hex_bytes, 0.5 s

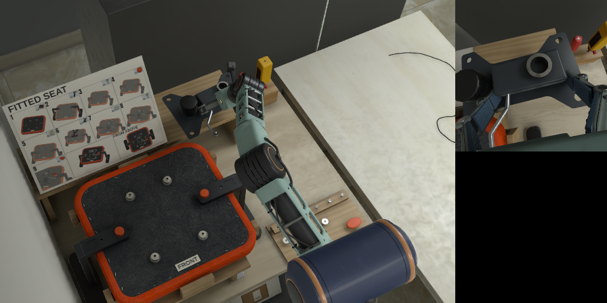R 25 1567 1185, -27 84 47, 86 -2 52, 124. Base. Camera 1865, 3 84 54, 100 -3 0

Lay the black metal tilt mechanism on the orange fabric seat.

3AB6EF45F9778005D932C800800800
